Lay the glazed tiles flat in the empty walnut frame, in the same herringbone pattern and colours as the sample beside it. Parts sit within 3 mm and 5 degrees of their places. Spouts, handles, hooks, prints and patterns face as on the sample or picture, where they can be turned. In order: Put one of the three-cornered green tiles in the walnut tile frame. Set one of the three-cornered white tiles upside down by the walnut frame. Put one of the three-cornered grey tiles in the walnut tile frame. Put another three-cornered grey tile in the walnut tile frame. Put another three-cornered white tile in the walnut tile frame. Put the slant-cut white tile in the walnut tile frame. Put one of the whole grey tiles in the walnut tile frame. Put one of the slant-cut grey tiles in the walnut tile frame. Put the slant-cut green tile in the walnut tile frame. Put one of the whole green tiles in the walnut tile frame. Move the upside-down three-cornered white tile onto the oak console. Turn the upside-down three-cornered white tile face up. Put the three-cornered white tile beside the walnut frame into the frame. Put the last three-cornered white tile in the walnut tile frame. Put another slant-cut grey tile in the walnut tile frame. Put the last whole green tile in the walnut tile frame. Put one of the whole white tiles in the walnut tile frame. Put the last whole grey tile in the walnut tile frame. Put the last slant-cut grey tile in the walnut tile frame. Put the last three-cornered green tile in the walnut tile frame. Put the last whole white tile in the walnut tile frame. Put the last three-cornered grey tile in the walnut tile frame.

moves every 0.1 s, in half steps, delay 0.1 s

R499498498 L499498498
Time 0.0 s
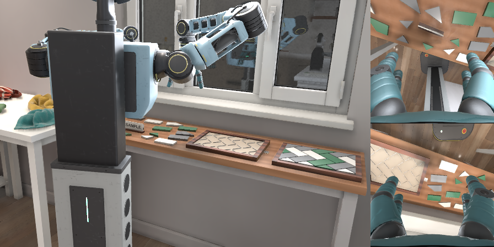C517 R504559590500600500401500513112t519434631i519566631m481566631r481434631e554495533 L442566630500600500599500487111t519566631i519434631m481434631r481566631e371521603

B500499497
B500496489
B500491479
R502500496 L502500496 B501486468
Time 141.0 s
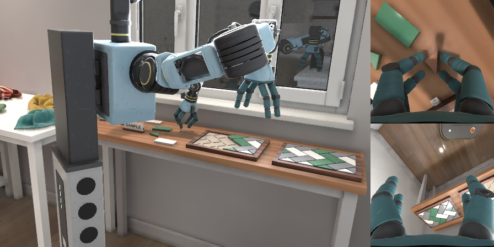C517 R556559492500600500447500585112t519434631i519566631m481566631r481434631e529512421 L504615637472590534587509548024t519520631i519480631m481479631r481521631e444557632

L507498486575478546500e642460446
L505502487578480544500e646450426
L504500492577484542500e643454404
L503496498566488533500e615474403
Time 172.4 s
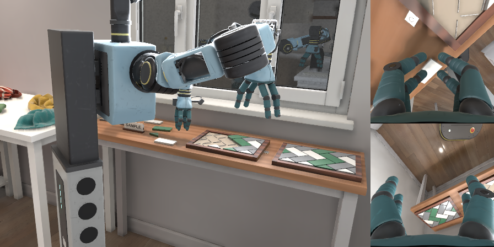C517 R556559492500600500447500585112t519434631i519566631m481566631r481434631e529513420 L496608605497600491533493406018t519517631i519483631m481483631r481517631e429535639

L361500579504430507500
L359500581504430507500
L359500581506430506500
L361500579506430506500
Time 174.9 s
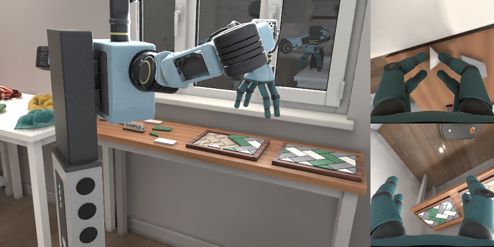C517 R556559492500600500447500585112t519434631i519566631m481566631r481434631e529512421 L382616668500600500567500574018t519517631i519483631m481483631r481517631e361538598

hold
L502498499
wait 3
L501510497t500502500i500498500m500498500r500502500
L502522499
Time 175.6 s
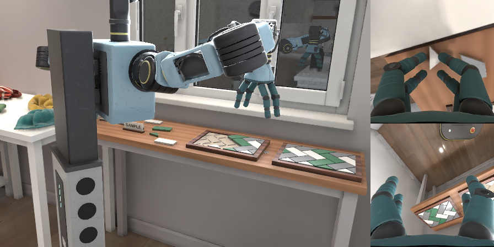C517 R556559492500600500447500585112t519434631i519566631m481566631r481434631e529512421 L382617668500600500567500574019t519518631i519483631m481482631r481517631e361538598

L502530499502498499500
L500532500
L500526500
L499520498
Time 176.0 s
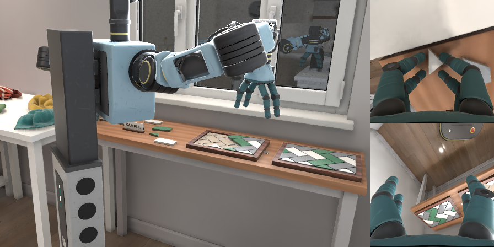C517 R556559492500600500447500585112t519434631i519566631m481566631r481434631e529512421 L383622668500600500567500574022t519519631i519481631m481481631r481519631e362539599

hold
hold
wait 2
Lt500495500i500504500m500506500r500494500
hold
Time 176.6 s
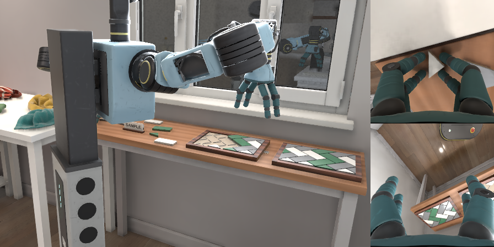C517 R556559492500600500447500585112t519434631i519566631m481566631r481434631e529512421 L383623668500600500567500574020t519518631i519482631m481482631r481518631e362539600

Lt500495500i500504500m500506500r500494500
Lt500495500i500504500m500506500r500494500
Lt500495500i500504500m500503500r500497500
Lt500499500i500501500m500503499r500498499
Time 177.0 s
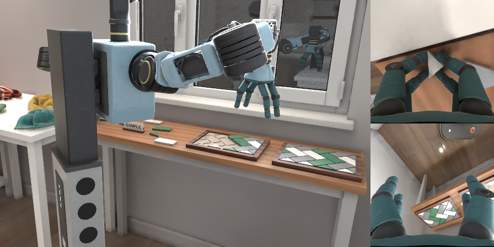C517 R556559492500600500447500585112t519434631i519566631m481566631r481434631e529512421 L383623668500600500567500574011t519513632i519485631m481486632r481513632e362539600

Lt500497498i500506498m500508497r500493497
Lt500494496i500511495m500513494r500488494
Lt500492496i500513494m500515493r500485493
Li500512495m500514494r500486494
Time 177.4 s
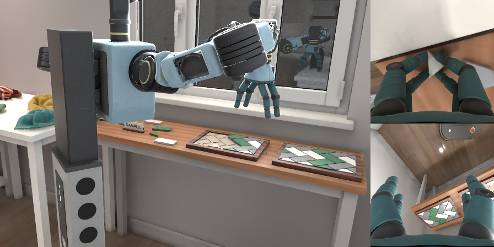C517 R556559492500600500447500585112t519434631i519566631m481566631r481434631e529512421 L382623668500600500567500574009t519512630i519487630m481488631r481512631e362539600

hold
hold
L502492499
L503484498
L512470492e496498493
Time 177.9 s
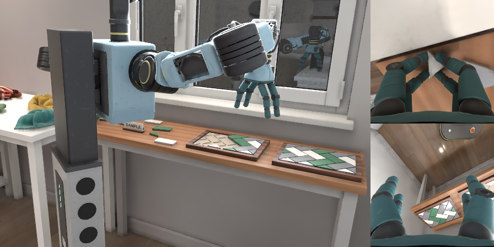C517 R556559492500600500447500585112t519434631i519566631m481566631r481434631e529512421 L383622668500600501567499574009t519512630i519487630m481488631r481512631e362539600

L526458485498498501500e493492486
L553442471498496501500e493490486
L580432458496496501500e493484486
L606438443496494501500e498484497
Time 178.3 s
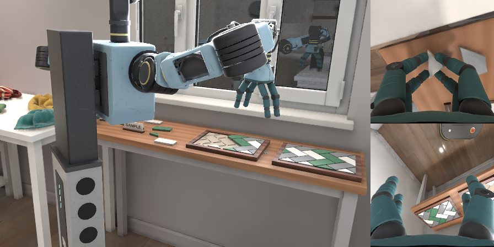C517 R556558492500600500447500585112t519434631i519566631m481566631r481434631e529512421 L393612663500600500565501576009t519512630i519487630m481488631r481512631e361537597

L624452433496494501500e503488508
L635472428496494501500e511496524
L638486426496494501500e518502538
L637496424496494501500e524502549
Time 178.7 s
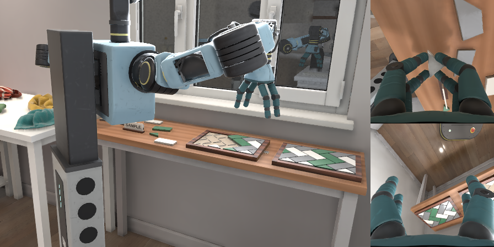C517 R556558492500600500447500585112t519434631i519566631m481566631r481434631e529512421 L412607652498600498563503578009t519512630i519487630m481488631r481512631e362536600

L636500423496492501500e535504563
L636500423496492501500e545506574
L636500423496492501500
L635500421496494501500
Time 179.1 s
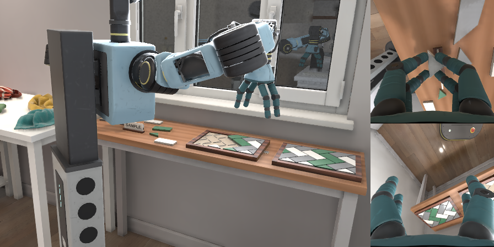C517 R556559492500600500447500585112t519434631i519566631m481566631r481434631e529512421 L436607639497600496559505580008t519512630i519487630m481488631r481512631e369536612

L634500419496494501500
L634500419494494499500
L633500418494494499500
L633498418496494501500
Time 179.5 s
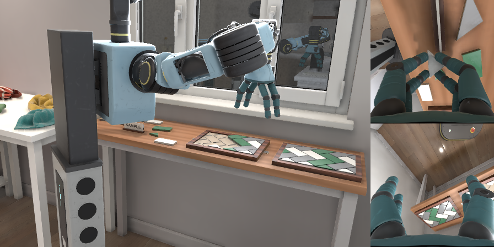C517 R556559492500600500447500585112t519434631i519566631m481566631r481434631e529512421 L459607626496600494556507582008t519512630i519487630m481488631r481512631e386535628

L633498418496492501500
L634498417496492501500e661490556
L632500416496492501500e664488539
L630500414496494501500e668488520
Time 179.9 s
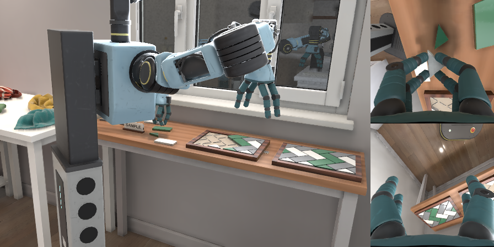C517 R556558492500600500447500585112t519434631i519566631m481566631r481434631e529512421 L481607612495600492553510585008t519512630i519487630m481488631r481512631e413534638

L630500414496494501500
L630506414496494501500
L629512416497492499500
L619522420497492499500
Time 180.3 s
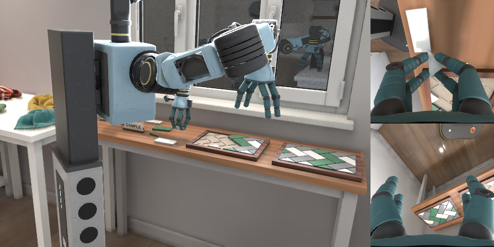C517 R556559492500600500447500585112t519434631i519566631m481566631r481434631e529512421 L504608598493599490549512586008t519512630i519487630m481488631r481512631e441534637

L605528427497494499500
L579528445497494499500
L552524463
L528514481
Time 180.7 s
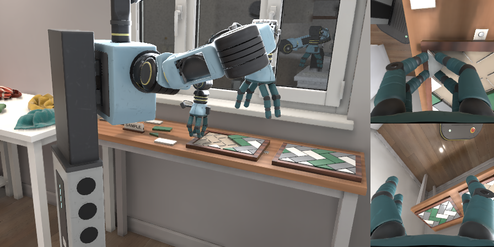C517 R557559491500600500447500585112t519434631i519566631m481566631r481434631e529512421 L519613587492599488546514588008t519512630i519487630m481488631r481512631e458538630

hold
hold
L498500501499500498500
L497500499
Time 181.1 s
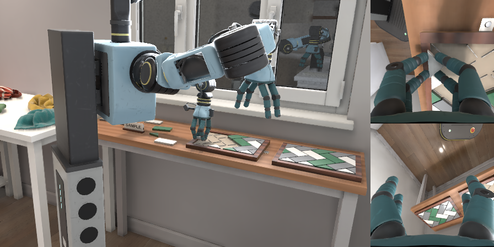C517 R556559491500600500447500585112t519434631i519566631m481566631r481434631e529513420 L521614586493599488546514588008t519512630i519487630m481488631r481512631e460539629

L497502499
L497508499
L498516501
L498522501t499494498
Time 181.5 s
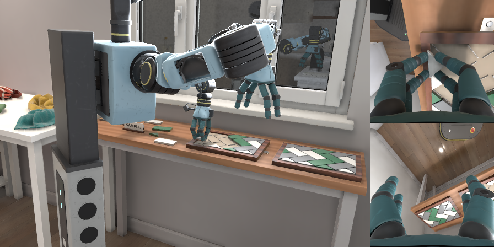C517 R556559491500600500447500585112t519434631i519566631m481566631r481434631e529513420 L521615586493599488546514588008t519512630i519487630m481488631r481512631e460539629

L498524501499500498500
L497520502
L497514502
L497508502500500500500
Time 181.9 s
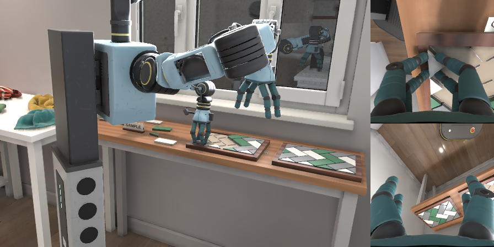C517 R556559491500600500447500585112t519434631i519566631m481566631r481434631e529513420 L521619587494599487546514588009t518512630i519487630m481488631r481512631e460541629

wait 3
L497498499
hold
hold
L496498501
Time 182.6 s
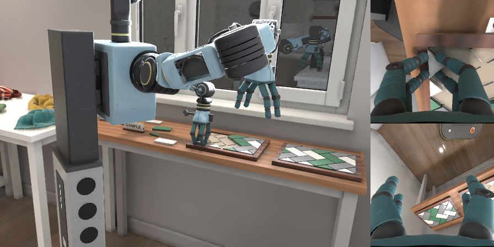C517 R556559491500600500447500585112t519434631i519566631m481566631r481434631e529513420 L521619587494599487546514588009t518512630i519487630m481488631r481512631e460541629

hold
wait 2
Lt500495498i500509496m500511495r500490496
Lt500498500i500503499m500504499r500497499
Lt500501500i500499500m500499500r500501500
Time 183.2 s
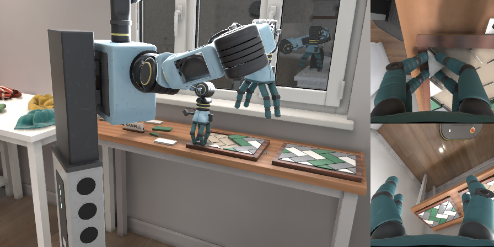C517 R556559491500600500447500585112t519434631i519566631m481566631r481434631e529513420 L520619587494599487546514588009t519512631i519486630m481488631r481513631e460541629

Lt500503500i500497500m500497500r500503500
Lt500503500i500497500m500497500
Lt500502500
Li500501500m500497500r500502500
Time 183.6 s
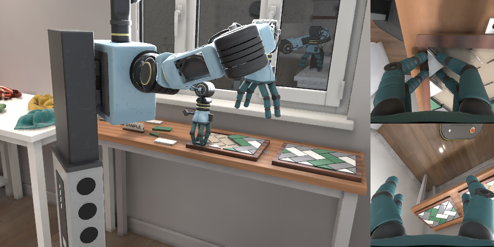C517 R556559491500600500447500585112t519434631i519566631m481566631r481434631e529513420 L520619587494599487546514588015t519516631i519484630m481484631r481516631e460541629

Lt500501500i500500501r500502500
Lt500501500
Lt500501500i500499500
Lt500501500i500499500
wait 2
L498492501
L497484502
L487470509
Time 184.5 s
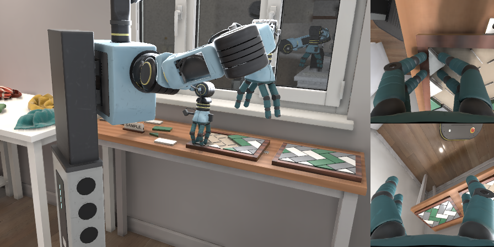C517 R556559491500600500447500585112t519434631i519566631m481566631r481434631e529513420 L520619587494599487546514588018t519517631i519483631m481483631r481517631e459541629

L473460521502502499500
L447454540502504499500e442470532
L424456563503504498500e416468540
L399464583503504498500e386472543
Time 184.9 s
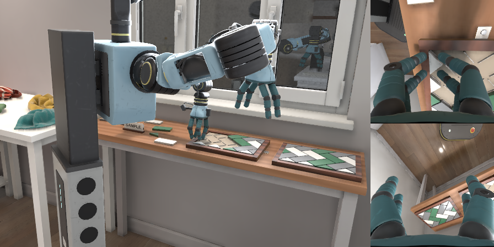C517 R557559491500600500447500585112t519434631i519566631m481566631r481434631e529512420 L515612591495599488547513587018t519517631i519483631m481483631r481517631e451536634

L383474595503506498500e363478539
L375484604503506498500
L371494606504506499500
L371498606504506499500
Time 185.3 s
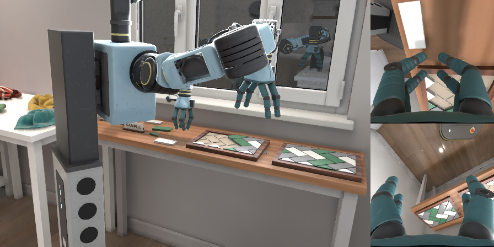C517 R556559492500600500447500585112t519434631i519566631m481566631r481434631e529513420 L496608608497599490550510586018t519517631i519483631m481483631r481517631e425534639

L371500606504506499500
L371500606504506499500
L371500606506506501500
L371500606506506501500
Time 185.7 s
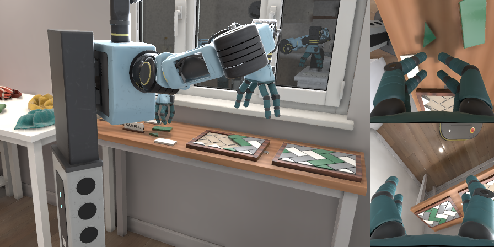C517 R556559492500600500447500585112t519434631i519566631m481566631r481434631e529513421 L475608626498600493553507584018t519517631i519483631m481483631r481517631e398535634

L371500606506506501500
L371502606506504498500
L370502607506504498500e420506438
L370508607506506498500e437510446
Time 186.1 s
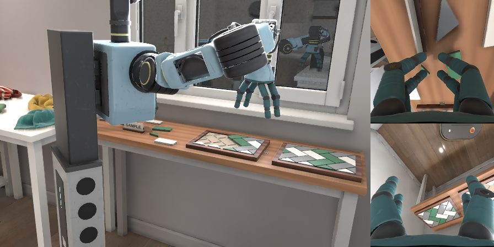C517 R556559492500600500447500585112t519434631i519566631m481566631r481434631e529512421 L453608645499600495556505583018t519517631i519483631m481483631r481517631e381535624

L373518605506506501500e454512456
L382530597506506501500
L394538586507506500500
L418536565
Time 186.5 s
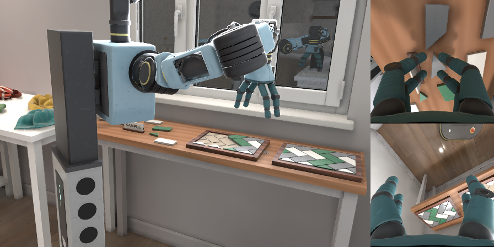C517 R556559492500600500447500585112t519434631i519566631m481566631r481434631e529512421 L433611662500600497559502581018t519517631i519483631m481483631r481517631e374537618

L443530544
L470518523
L485508510
hold
